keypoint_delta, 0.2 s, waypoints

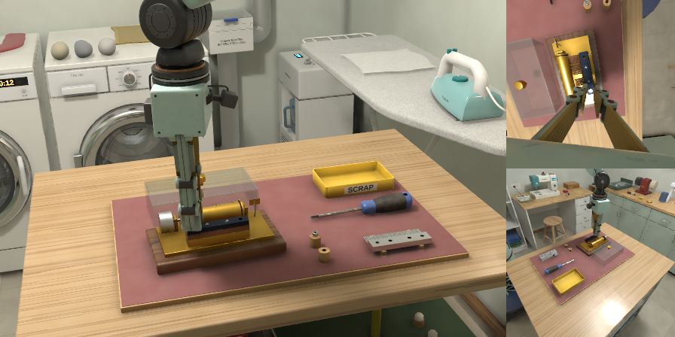R -123 553 1044, 0 100 0, -4 0 -100, 17. Camera 652, -1 41 91, 100 3 0

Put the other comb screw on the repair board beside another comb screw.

R500500500504501482497501518
